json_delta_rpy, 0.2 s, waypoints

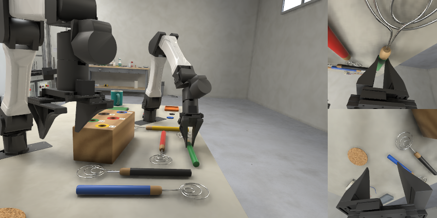R 375 -301 146, 1 -5 -100, -8 100 -5, 75. L 419 132 16, 38 -40 -84, 74 67 1, 19. Camera 835 -511 298, -63 75 -20, 76 65 5

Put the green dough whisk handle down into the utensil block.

{"right": {"position": {"x": 0.0, "y": 0.3, "z": 0.2}, "rotation": {"roll": 0.0, "pitch": 0.0, "yaw": -0.1}}, "left": {"position": {"x": 4.2, "y": -2.4, "z": 20.1}, "rotation": {"roll": -1.0, "pitch": 0.8, "yaw": 0.7}, "grip": 0.12}}
